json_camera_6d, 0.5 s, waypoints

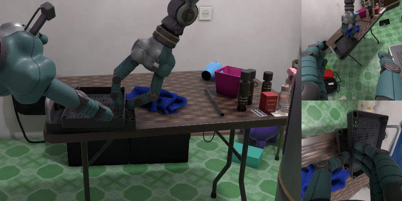R -85 -2 1198, -53 80 30, -85 -48 -23, 15, tips 0 -23 231, 37 21 234, 0 21 234, -37 21 234. L -189 -44 771, 29 11 95, 75 59 -30, 202, tips 0 120 232, 37 -117 234, 0 -117 234, -37 -117 234. Camera 511, 1 -93 -37
{"right": {"position": [-0.085, -0.002, 1.198], "rotation": [0.044, 0.373, -0.927, -0.848, -0.477, -0.232], "gripper": 0.015, "thumb": [0.000, -0.023, 0.231], "index": [0.037, 0.021, 0.234], "middle": [0.000, 0.021, 0.234], "ring": [-0.037, 0.021, 0.234]}, "left": {"position": [-0.189, -0.044, 0.771], "rotation": [0.599, -0.796, -0.087, 0.746, 0.595, -0.299], "gripper": 0.202, "thumb": [0.000, 0.120, 0.232], "index": [0.037, -0.117, 0.234], "middle": [0.000, -0.117, 0.234], "ring": [-0.037, -0.117, 0.234]}}

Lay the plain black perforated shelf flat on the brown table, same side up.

{"right": {"position": [-0.085, 0.001, 1.199], "rotation": [0.039, 0.374, -0.927, -0.846, -0.481, -0.229], "gripper": 0.004, "thumb": [0.000, -0.015, 0.228], "index": [0.037, 0.017, 0.233], "middle": [0.000, 0.016, 0.233], "ring": [-0.037, 0.016, 0.233]}, "left": {"position": [-0.189, -0.044, 0.771], "rotation": [0.600, -0.795, -0.088, 0.746, 0.596, -0.299], "gripper": 0.202, "thumb": [0.000, 0.120, 0.232], "index": [0.037, -0.117, 0.234], "middle": [0.000, -0.117, 0.234], "ring": [-0.037, -0.117, 0.234]}}
